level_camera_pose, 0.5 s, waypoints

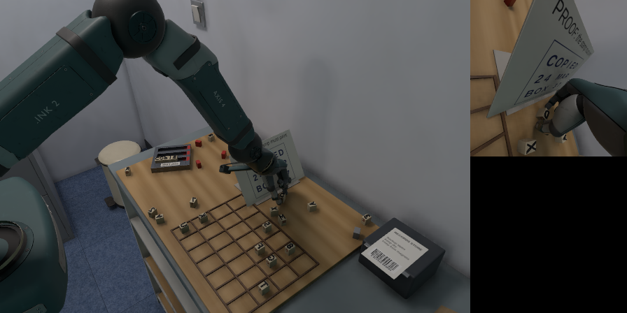R 87 621 679, 24 95 -20, 47 7 88, 16, tips 15 25 125, 15 69 126, 6 43 74. Base. Camera 655, -4 58 81, 100 6 0
R522655420524595480547507588016t500500500i500500500m500500500 B500500500

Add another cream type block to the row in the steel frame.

R522655420524595480547507588005t500505499i500491499
